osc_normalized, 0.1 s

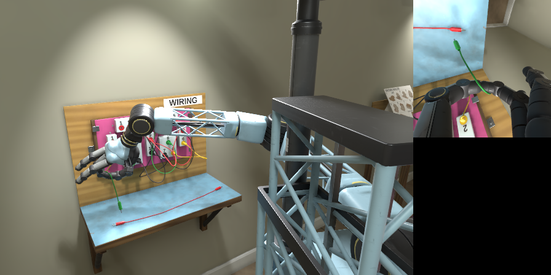R -588 603 918, -53 27 -80, -83 -38 42, 0, tips 0 -12 157, 30 94 176, 0 5 159, -30 95 176. Base. Camera -368 -366 1342, 14 95 -29, 99 -15 -1

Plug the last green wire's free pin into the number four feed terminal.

[-0.028, 0.027, -0.030, 0.000, 0.008, -0.021, 1.00, 0.000, 0.000, 0.000, 0.000, 0.000, 0.000, 0.000, 0.000, 0.000, 0.000, 0.000, 0.000, 0.000, 0.000, 0.000]
